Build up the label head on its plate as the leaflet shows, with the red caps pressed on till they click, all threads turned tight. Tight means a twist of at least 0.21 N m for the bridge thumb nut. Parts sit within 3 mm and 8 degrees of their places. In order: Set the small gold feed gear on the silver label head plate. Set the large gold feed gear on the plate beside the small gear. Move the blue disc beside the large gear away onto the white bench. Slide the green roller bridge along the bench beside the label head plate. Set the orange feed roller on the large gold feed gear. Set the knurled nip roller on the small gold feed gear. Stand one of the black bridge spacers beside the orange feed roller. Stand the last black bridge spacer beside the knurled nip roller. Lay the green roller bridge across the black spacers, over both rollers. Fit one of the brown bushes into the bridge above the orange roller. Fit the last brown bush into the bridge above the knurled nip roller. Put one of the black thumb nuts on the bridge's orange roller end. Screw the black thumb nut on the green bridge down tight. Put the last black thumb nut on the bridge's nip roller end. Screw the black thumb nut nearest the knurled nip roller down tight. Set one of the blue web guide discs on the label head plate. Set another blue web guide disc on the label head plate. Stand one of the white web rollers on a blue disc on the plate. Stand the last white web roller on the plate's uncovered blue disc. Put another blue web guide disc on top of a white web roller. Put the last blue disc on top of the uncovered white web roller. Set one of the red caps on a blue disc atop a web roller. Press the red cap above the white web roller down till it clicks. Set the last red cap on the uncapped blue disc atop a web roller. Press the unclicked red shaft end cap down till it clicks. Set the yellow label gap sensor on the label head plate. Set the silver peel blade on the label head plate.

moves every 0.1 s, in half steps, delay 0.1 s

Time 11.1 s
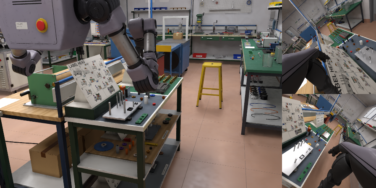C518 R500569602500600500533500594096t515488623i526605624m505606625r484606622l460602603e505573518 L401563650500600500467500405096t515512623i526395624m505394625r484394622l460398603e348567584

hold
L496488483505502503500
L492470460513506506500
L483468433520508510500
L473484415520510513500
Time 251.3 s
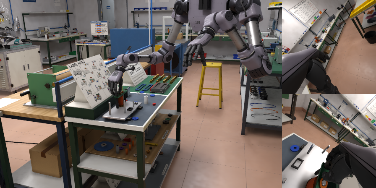C518 R460626651498600498465497406034t515523624i523571625m505572626r489540566l473537559e538576714 L562561545499598479584512553096t515512623i526395624m505394625r484394622l460398603e642571561

R494496501498380499500
R496496500498380499500t500501500m500498500
R497498498498378499500t500505500i500496501m500494500
R498498496499388497500
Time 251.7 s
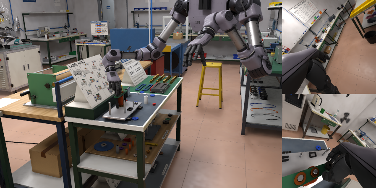C518 R460626651501600497549497413034t515523624i523571625m505571626r489540566l473537559e518567700 L562561545499598479584512553096t515512623i526395624m505394625r484394622l460398603e642571562

R500494496501428498500t500505500i500496500m500499500
R501494498501470498500t500501500m500498499
Rt500506499i500496499m500496499r500500499l500500499
Rt501513496i499493498m500492497r500500497l500500498
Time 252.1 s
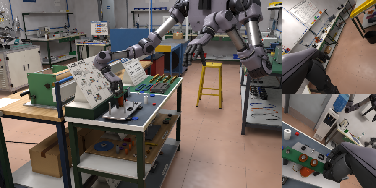C518 R459626650503600497586496450026t515527625i522567626m505568626r489540566l473537559e508557681 L561561544499598479584512553096t515512623i526395624m505394625r484394622l460398603e642571562

R500500500502510501500t502519494i499490497m500489496l500500497
R500500500502550501500t502517494i499493498m500490496r500500497
R500500500500592500500t501511497i500496499m500493498r500500497l500500498
R502500501498614499500l500500498
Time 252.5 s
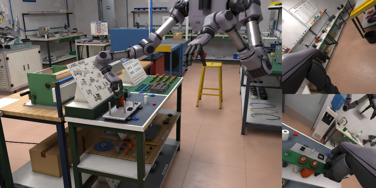C518 R460626651503600498579497439020t516530624i522564625m505566625r489540563l473537557e511561686 L561561545499598479584512553096t515512623i526395624m505394625r484394622l460398603e642571561

R502500501498620499500t500512497i500494499m500491497r500500497l500500498
R503500499500622500500r500501497l500500498
R500500500499622502500l500501498
R500500500499622502500m500491497r500501498l500501498
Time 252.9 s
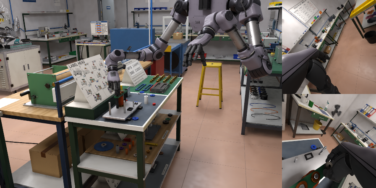C518 R460626650501600497508497400021t515530624i522564625m505566625r489540559l473537554e527572710 L562561545500598479584512553096t515512623i526395624m505394625r484394622l460398603e642571561

R500500500499620502500t501510497i500495498m500493497r500501498l500501498
R497500501499620502500t500508498i500496499m500493498
R499500502501622503500t500507498r500501499l500501499
R499500502503622502500r500501499
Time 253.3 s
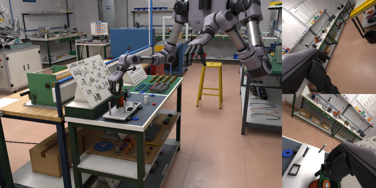C518 R460626650499600496429497429021t515530624i522565625m505567625r488542557l473539552e547580709 L562561545500598479584512553096t515512623i526395624m505394625r484394622l460398603e642571561

R499500502503622502500r500501499l500501499
R498502503504620500500m500492497l500501499
R498502503504622500500
R499500502503622499500
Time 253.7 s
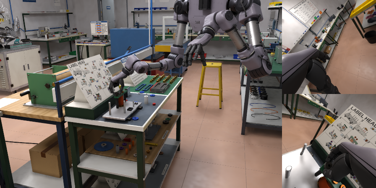C518 R460626649497600499400497508022t516530624i522566625m505567626r488543556l472540551e557583688 L562561544500598479584512553096t515512623i526395624m505394625r484394622l460398603e642571562

R499500502503620499500
R499500502503622499500
R499500502503620499500t500510498m500495499
R499500502501618498500
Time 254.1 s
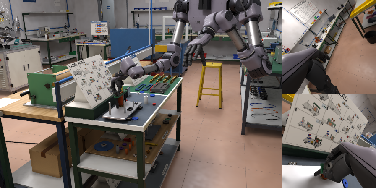C518 R459626649498600502443497582022t515528624i522565625m505565625r488543555l472540550e545577669 L561561545499598479584512553096t515512623i526395624m505394625r484394622l460398603e642571562

R498500503501622498500t500508498i500496499m500497499
R500500504501620498500t500502499i500499499m500499499
R501500506501614498500t501500500i500501500m500500499
R502498504501570498500t501499500
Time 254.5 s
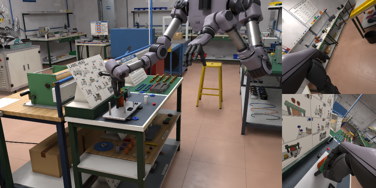C518 R459626650500600503515497599022t514528624i522565625m505565625r488543555l472540550e523560658 L562561545499598479584512553096t515512623i526395624m505394625r484394622l460398603e642571562

R502498501501528498500i500502500m500501500
Rt501500500i500502500m500501500
Rt500498499i500504500m500504500
Rt500497499i500504500m500504500
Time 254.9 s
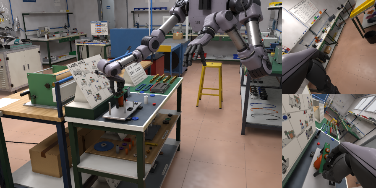C518 R459626650502600504555496583026t515526624i522567625m505566625r488543555l472540550e514551655 L562561545500598479584512553096t515512623i526395624m505394625r484394622l460398603e642571562

R500502500500488500500t500497499
R498502499497446501500t500498500m500502500r500500501l500500501
R501502498497404501500r500499505l500499504
R507504500500384500500t500500501r500499506l500499505
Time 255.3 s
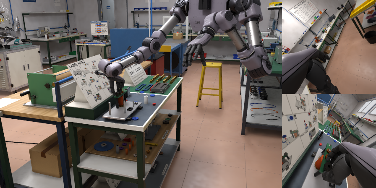C518 R458626650502600503541497591033t515523623i523571625m505570625r488543556l472540551e518556656 L561561545499598479584512553096t515512623i526395624m505394625r484394622l460398603e642571562

R506502499502380501500r500499505
R503500499501378503500r500499505l500499504
R503500502501378503500r500499504l500499504
R503500502501378503500r500499504
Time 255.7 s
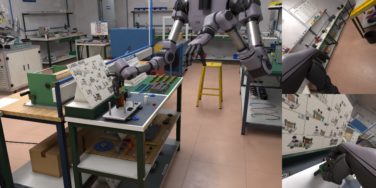C518 R459626649499600503460497591034t515522624i523571625m505571625r489541562l473539556e541574666 L562561545500598479584512553096t515512623i526395624m505394625r484394622l460398603e642571561

R502498501499378502500l500499502
R502498501499380502500
R499498502498380503500
R499498502498378503500
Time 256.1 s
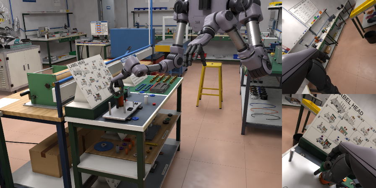C518 R460626650498600501404498528033t515523624i523571625m505571625r489540566l473538559e556582683 L562561545500598479584512553096t515512623i526395624m505394625r484394622l460398603e642571561

R499498502497380501500
R499498502497378501500
R499496502497378501500
R499496502497380501500
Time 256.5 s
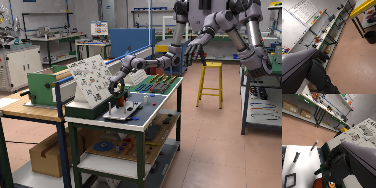C518 R460627650498600499417497445033t515523624i523571625m505571625r489540566l473537559e552582704 L562561545499598479584512553096t515512623i526395624m505394625r484394622l460398603e642571561

R496496502496380500500
R496498502497378498500
R496496502498378499500
R497496501498378499500t500497500
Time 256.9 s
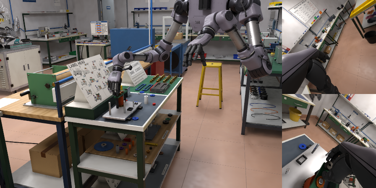C518 R460627651499600497488497401032t515525624i523571625m505571625r489540566l473537559e532574713 L562561545499598479584512553096t515512623i526395624m505394625r484394622l460398603e642571561

R496496500498380499500t500501500i500499500m500499500
R495498497498382499500t500505500i500496500m500496500
R498496496499392497500t500505500
R501496498501430498500t500504500i500496500m500496500
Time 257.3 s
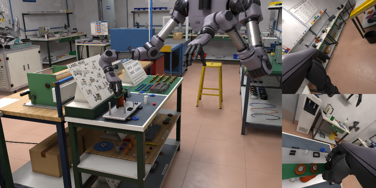C518 R459627651501600497568497426031t515524624i523570625m505570625r489540566l473537559e514564692 L561561545499598479584512553096t515512623i526395624m505394625r484394622l460398603e642571562

R501496498501472498500t500500499i500501500m500501500
Rt501508498i500497499m500497499r500500499l500500499
Rt501517495i499493498m500493497r500500497l500500497
Rt502526492i499488497m500488496
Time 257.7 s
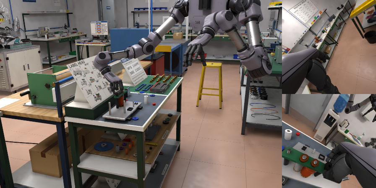C518 R460626651503600497587496451026t515527624i522567625m505568625r489540566l473537559e508557681 L562561545500598479584512553096t515512623i526395624m505394625r484394622l460398603e642571562

Rt502526490i499488497m500487495r500500497
R501500498500524500500t503527490m500486495r500500497l500500498
R501500498500568500500t503525491l500500498
R503500499500604500500t502521493i499491497m500488496r500500497l500500498
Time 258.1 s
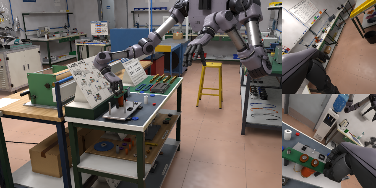C518 R459626651503600498584496446020t516531623i522564625m505566624r489540562l473537556e509558683 L561561545499598479584512553096t515512623i526395624m505394625r484394622l460398603e642571562

R503500499500618500500t501517494i499492498m500490497r500501497l500500498
R501500498498620499500t500514495i500494498m500492497l500501498
R501500498497622501500t500512497i500495499m500493498r500501497l500501498
R501500498499624502500t500510497l500501498
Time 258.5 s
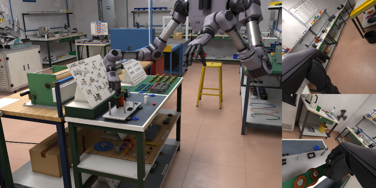C518 R460626650501600497522497402020t516531624i522564625m505567625r488541559l473538554e524570707 L562561545500598479584512553096t515512623i526395624m505394625r484394622l460398603e642571561

R500500500499622502500i500496499r500501498
R498500499499622502500t500509498m500493498l500501499
R497500501501620503500r500501499
R497500501501622503500l500501499
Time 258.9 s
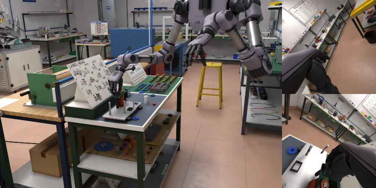C518 R460626650499600497439497421021t515531624i522565625m505567625r488542556l473539552e544579711 L562561545500598479584512553096t515512623i526395624m505394625r484394622l460398603e642571561

R498500503503620502500l500501499
R498502503504620500500
R498502503504620500500t499508498m500494498
R498500503502618501500t499507498
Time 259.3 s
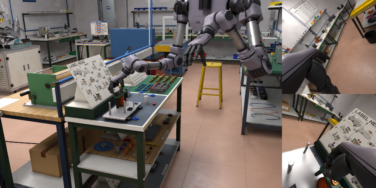C518 R460626649497600499400497497021t516531624i522566625m505567625r488543556l472540551e557583691 L562561544500598479584512553096t515512623i526395624m505394625r484394622l460398603e642571562

R498500503503622499500i500496499
R498502503503620499500m500495498
R498500503503620499500
R500500504503622499500t500510497
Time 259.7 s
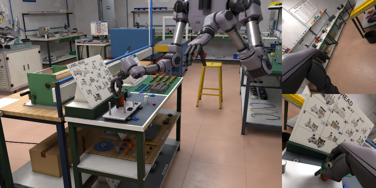C518 R459626649498600501432497573022t515529624i522565625m505566625r488543556l472540551e548578672 L561561545499598479584512553096t515512623i526395624m505394625r484394622l460398603e642571562

R500500504501620498500
R500500504501618498500t500506498i500498499m500498499
R500500504501620498500t500501500i500499500m500499500
R501500506501598498500t501500500i500501500m500501500
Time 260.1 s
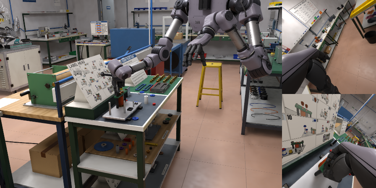C518 R459626649500600503513497599022t515529624i522565625m505566625r488543556l472540551e527564659 L561561545499598479584512553096t515512623i526395624m505394625r484394622l460398603e642571562

R504498505501552498500t501499500i500501500
Ri500502500m500501500
Rt500499500i500502500m500502500
Rt499498500i500504500m500504500
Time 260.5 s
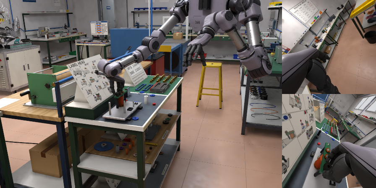C518 R459626650502600503554496584026t515526625i522566625m505567625r488543556l472540551e515552656 L561561545499598479584512553096t515512623i526395624m505394625r484394622l460398603e642571562

Rt499498500m500503500
R500502500500474500500i500502500
R499502497500428500500
R502504497500394500500t500499500r500499503l500499503
